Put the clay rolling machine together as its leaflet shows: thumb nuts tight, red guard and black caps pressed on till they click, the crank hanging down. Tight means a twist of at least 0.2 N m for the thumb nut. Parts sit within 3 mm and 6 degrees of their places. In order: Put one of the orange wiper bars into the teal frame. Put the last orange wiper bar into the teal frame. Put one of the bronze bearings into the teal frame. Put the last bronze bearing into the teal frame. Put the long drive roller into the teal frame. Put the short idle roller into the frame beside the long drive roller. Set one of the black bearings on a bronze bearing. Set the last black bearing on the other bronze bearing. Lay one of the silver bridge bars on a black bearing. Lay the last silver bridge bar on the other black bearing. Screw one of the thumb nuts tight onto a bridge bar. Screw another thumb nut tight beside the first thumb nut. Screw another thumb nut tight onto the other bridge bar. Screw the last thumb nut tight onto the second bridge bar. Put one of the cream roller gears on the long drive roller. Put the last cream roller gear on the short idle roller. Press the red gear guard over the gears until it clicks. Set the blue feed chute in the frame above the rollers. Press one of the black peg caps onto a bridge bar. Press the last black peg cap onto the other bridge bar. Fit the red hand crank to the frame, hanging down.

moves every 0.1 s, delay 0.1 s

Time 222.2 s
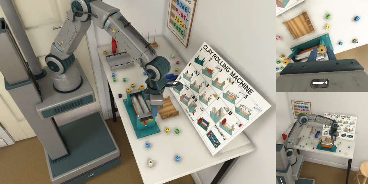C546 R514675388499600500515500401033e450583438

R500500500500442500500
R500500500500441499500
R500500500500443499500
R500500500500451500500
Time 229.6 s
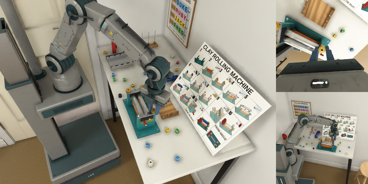C546 R514675388499600500573500432024e447583433

R500500500500558500500
R500500500500558500500
R500500500500559500500
R500500500500559500500e511503514
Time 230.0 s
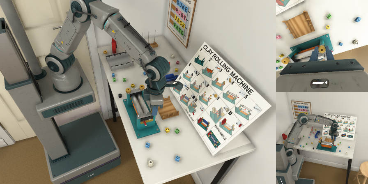C546 R514675388499600500496500400024e450583438

R500500500500558500500
R500500500500558500500
R500500500500558501500
R500500500500559501500
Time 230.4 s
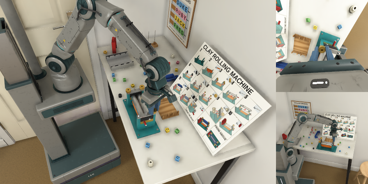C546 R514675388499600500421499439024e454584444

R500500500500559500500
R500500500499558500500
R500500500500558501500
R500500500500558500500
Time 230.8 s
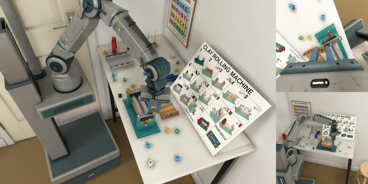C546 R514675388499600500402499521024e458587449

R500500500500558500500
R500500500500559501500
R500500500500559501500
R500500500500557500500
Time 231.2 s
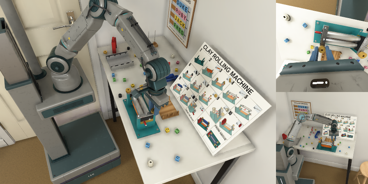C546 R514675388499600501454499589024e463590454

R500500500500549500500
R500500500500537500500e510510510
R500500500500521501500
hold
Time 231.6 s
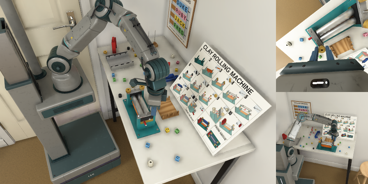C546 R514675388500600501517499599024e467594459

R500500500500501500500
hold
R500500500500497500515
R500500500500483500509
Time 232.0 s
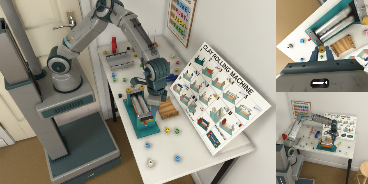C546 R514675388499600501519499598024e468595459

R500500500500467500500
R499499500500453499500
R499500500500445499500
R499500500500442500500
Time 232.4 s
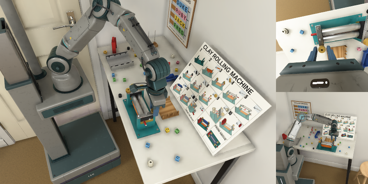C546 R514675388499600501466499594033e465592456

R500500500500442500500
R500499500500442500500
R500499500500442500500
R500500500500442500500
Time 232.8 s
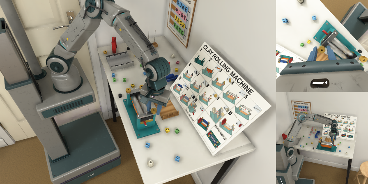C546 R513675388499600500406498534033e460588451

R500500500500442500500
R500500500500441500500
R500500500500441500500
R500500500500442500500
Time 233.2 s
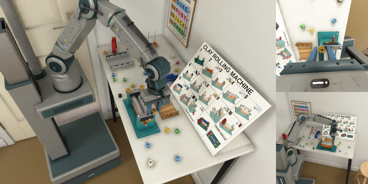C546 R514675388498600500413499450033e455585446

R500499500500442500500
R500500500500442500500
R500500500500442500500
R500500500500441500500
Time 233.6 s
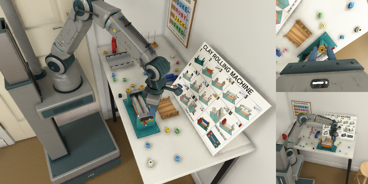C546 R514675388499600499482499402033e451584441

R500499500500441500500
R500500500500442500500
R500500500500442500500
R500500500500442500500
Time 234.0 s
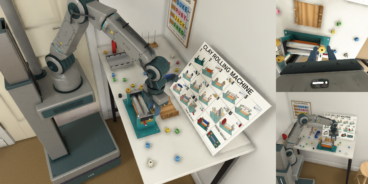C546 R514675388500600499564500423033e448583436

R500500500500443500500
R500500500500451500500
R500500500500463500467
R500500500500479500500
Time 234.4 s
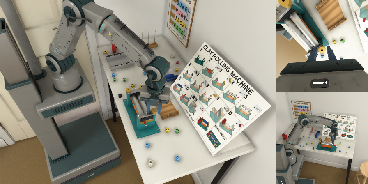C546 R514675388500600500599500490033e445582431

hold
R500500500500499500500
R500500500500503500500
R500500500500517500500
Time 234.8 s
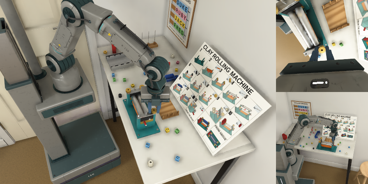C546 R514675388500600500600500502024e444583430

R500500500500533500500
R500500500500547500500
R500500500500555500500
R500500500500557500500
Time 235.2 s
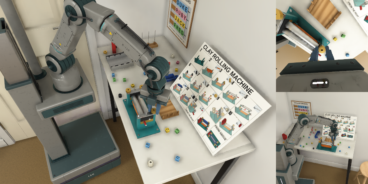C546 R514675388500600500586500450024e446583432

R499500500500556500500
R499500500500549500500
R499500500500538500500
R499500500500521500500
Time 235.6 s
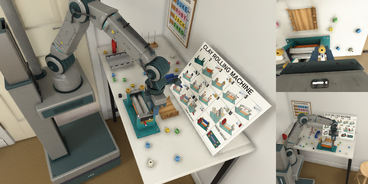C546 R514675388499600500527500404024e449583437

R499500500500507500500
hold
hold
R499500500500512500500
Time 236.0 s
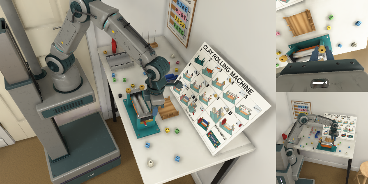C546 R514675388499600499515500401024e449583438

R499500500500525500500
R499500500500533500500
R499500500500538501500
R499500500500541501500
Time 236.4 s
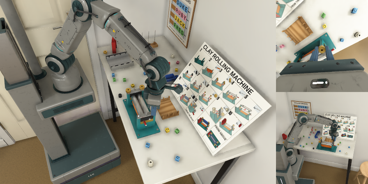C546 R514675388499600499477499403024e451583440

R499500500500541500500
R499500500500541500500
R499500500500542500500e509503511
R499500500500542500500
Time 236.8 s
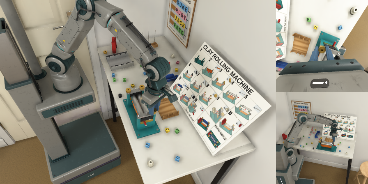C546 R514675388499600500425499434024e453584443

R499500500500541500500
R499500501500541500500
R499500501500541500500
R500500501500541500500
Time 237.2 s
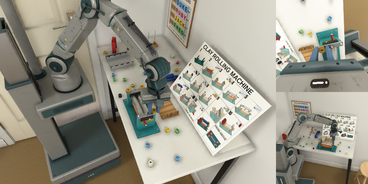C546 R514675388499600500401499490024e457586447

R500500501500540500500
R500500500500531500500
R500500499500489500500
R500500500500477500500
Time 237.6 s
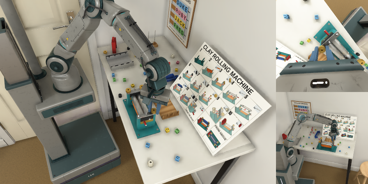C546 R514675388499600500406499534024e459587450

hold
R500500500
hold
R500500500500501500500
R500500500500505500500
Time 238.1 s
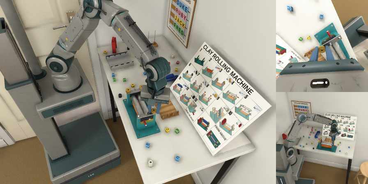C546 R514675388499600500401499517024e458587449

R500499499500509500500
R500499499500512500500
R500500500500514500500
R500500500500514500500
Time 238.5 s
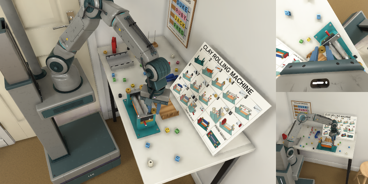C546 R514675388499600500405499530024e459587450

R500500500500514500500
R500499500500514500500
R500499500500513500500
R500499500500509500500
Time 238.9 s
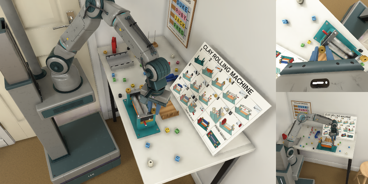C546 R514675388499600501413499548024e460588451

R500499500500506500500
R500500500500505500500
R500500500500506500500
R500500500500506500500
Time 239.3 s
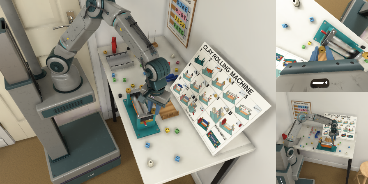C546 R514675388499600501417499556023e460588451

R500500500500505500500
R500500500500505500500
R500500500500506500500
R500500500500506500500
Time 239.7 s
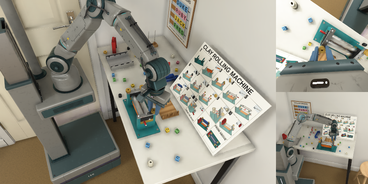C546 R513675388499600501421499561024e461588452

R500500500500499500500
hold
hold
hold
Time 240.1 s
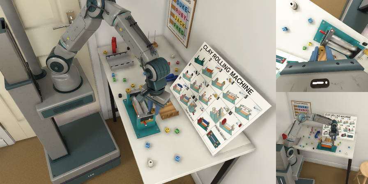C546 R514675388499600501421499562024e461588452

hold
R500500500500504500500
R500500500500508500500
R500500501500512500500
R500500501500513500500
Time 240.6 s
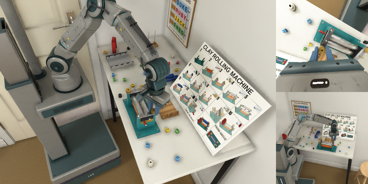C546 R513675388499600501426499567024e461589452

R500500500500510500500
R500500500500507501500
R500500500500506501500
R500500500500505500500
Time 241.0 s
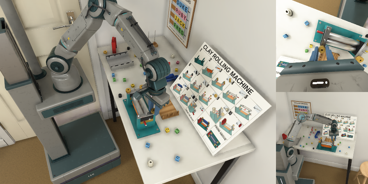C546 R514675388499600500435499576024e462589453

R500500500500505500500
R500500500500506500500
R500500500500509500500
R500500500500512500500
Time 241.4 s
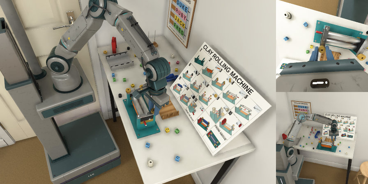C546 R514675388499600501441499581024e462590454

R500500500500513500500
R500500500500513500500
R500500500500514500500
R500500500500514500500
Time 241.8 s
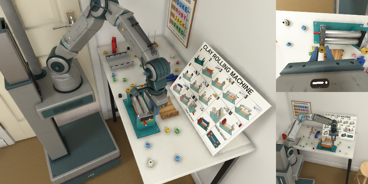C546 R514675388499600501457499590024e463590455

R500500500500512500500
R500500500500509500500
R499500500500506500500
hold
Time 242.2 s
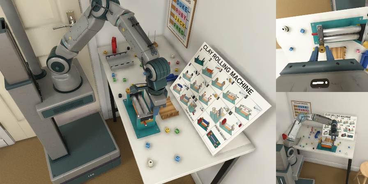C546 R514675388499600501471499596024e464591456

hold
R500500500500501500515
R500500500500501500509
R500499500500500500500
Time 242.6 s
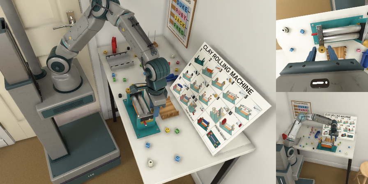C546 R514675388499600501472499596039e464591456

R500493500
R500487500500499500500
R500486500
R500490500
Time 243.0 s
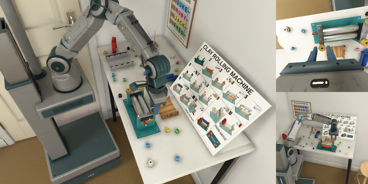C546 R514672388499600501472499596033e463590456

R500495500
hold
hold
hold
R497492506500492500506
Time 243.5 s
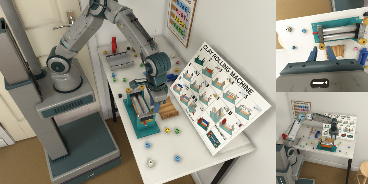C546 R514670388499600501472499596033e463590456

R493484515500482500500
R484485532500474500500
R477493547500469500500
R474498554500466500500
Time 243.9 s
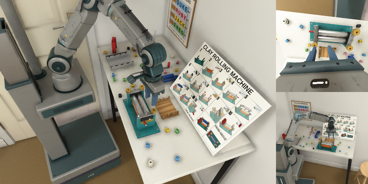C546 R509665397499600500445499584039e455584459

R473499555500465500500
R473500554500465500500
R473500555500465500500
R473500555500465501500
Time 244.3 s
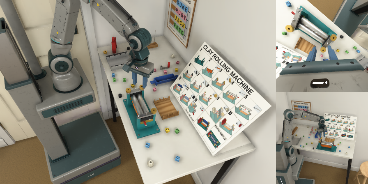C546 R497665421500600500411500545039e433572465

R473499555500465501500
R473499555501465501500
R473500555501465501500
R473500554501465500500
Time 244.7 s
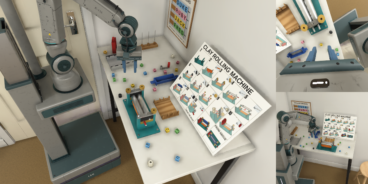C546 R485665445499600500400499493039e411566460

R473500554500465500500
R473500554500465500500
R474500555500465501500
R474500555501465501500
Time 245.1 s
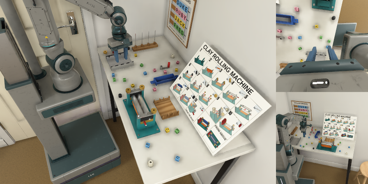C546 R474665468500600499417500444039e398565452

R473500555501465501500
R473500555501465501500
R474499556501465500500
R474500556501465500500
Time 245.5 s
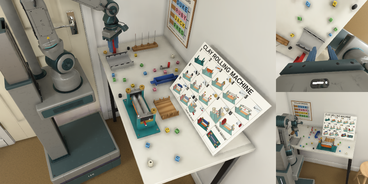C546 R462665491500600499457499410039e396566450

R473501556500466501500
R474503555500465501500
R475509554501464501500
R478523547501462501500
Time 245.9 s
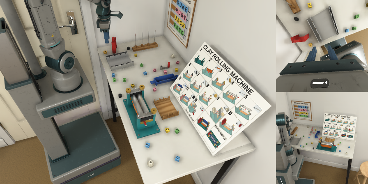C546 R451666514500600499509499400039e399565455

R482536539501460501500
R487544528501464500500
R492545518500471500500
R496535509500483500500
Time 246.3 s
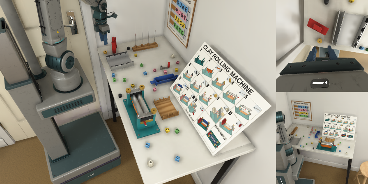C546 R443681529500600499560499420039e405566470

R500522504
R501510500
hold
hold
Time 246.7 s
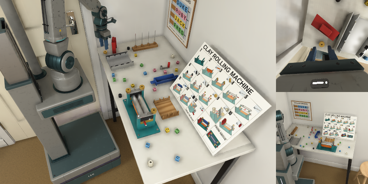C546 R443689530500600499567499426039e409568480

R500500500
R500502500
R500508500e500502509
R500515501500499501500
R500519501
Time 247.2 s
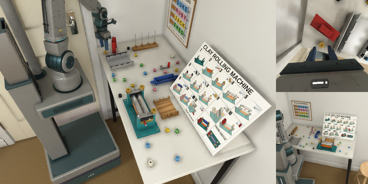C546 R443692530500600499567499426039e409568481

R501519500
R500515500
R500511500
R500506500
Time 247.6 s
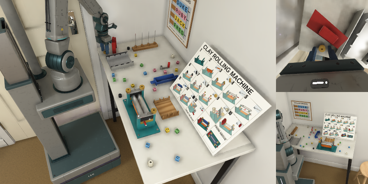C546 R443699531499600499568500427039e411570488

hold
hold
R500500500500500500461
hold
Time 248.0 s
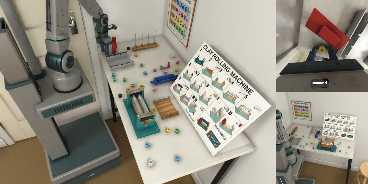C546 R443700531499600499568500427039e412571489

hold
hold
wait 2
R500490499
R501479498
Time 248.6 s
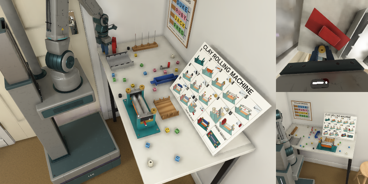C546 R443700531499600499568500427024e412571489

R503466493
R505457486500499500500
R508451478
R511451470500499500500
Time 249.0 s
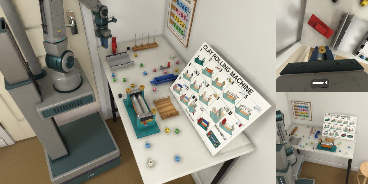C546 R444684526500600500569500427024e407567477

R515461459500499501500
R518473449499498501500
R520484443
R521491442
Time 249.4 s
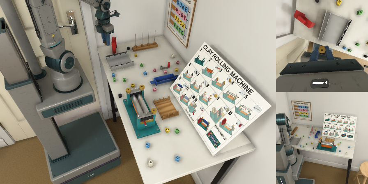C546 R451669508499600500570501429024e400565456

R522497441499499500500e489503475
R522500440
R522501440499499500500
R521500440499499499500
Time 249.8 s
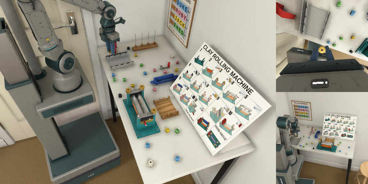C546 R460668483498600500571502429024e395567445

R522500440499499499500
R522500440499499500500
R523501441499499500500
R523501440
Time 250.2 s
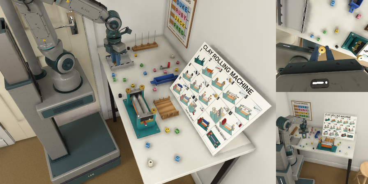C546 R469668458498600501572502431024e394567443

R522501440500499499500
R522501440499498500500
R522500442
R522500444499499499500
